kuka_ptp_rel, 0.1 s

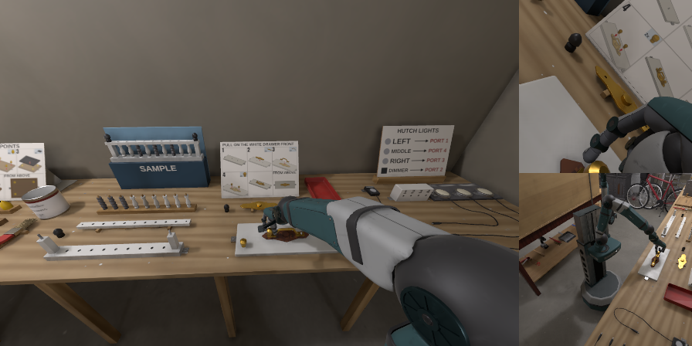R joints -27 7 119 17 0, 496 244 905, 0 0 -100, 89 46 0, 4, tips 0 33 124, 30 59 125, 7 43 71. Torso joints 476. Base. Head 12 31. Camera 28 191 1451, 84 17 -52, 20 -98 0

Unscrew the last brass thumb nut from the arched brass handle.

GRIP(10.1)
SET_thumb({thumb_x 4.8, thumb_y -2.9, thumb_z 0.0})
SET_index({index_x -3.8, index_y 2.9, index_z 0.0})
